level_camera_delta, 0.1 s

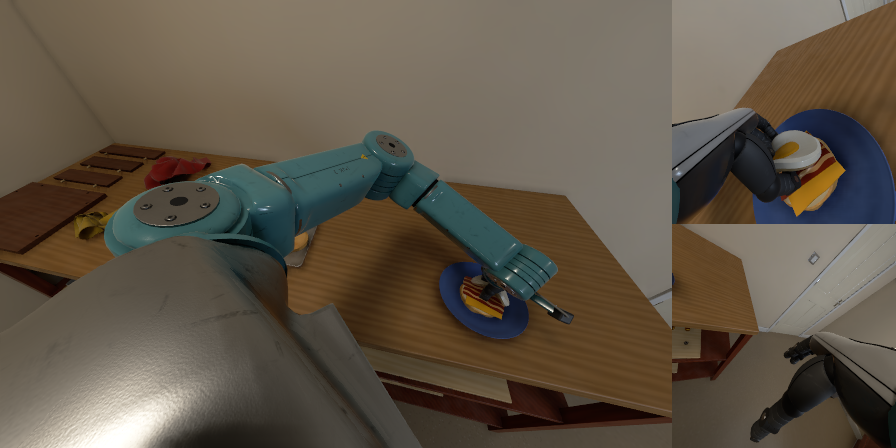R 506 279 -229, 0 100 0, 86 0 52, 96, tips 15 -12 123, 21 106 124, 4 106 125. L 362 500 270, 0 100 0, -58 0 -82, 9, tips 17 -30 106, 17 -65 108, 6 -43 72. Base. Head 59 46. Camera 539, 0 72 70, 100 0 0

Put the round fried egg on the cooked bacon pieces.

R500500500 L500503500500500500499t500500500i500501499m500500500 B500500500 E499500
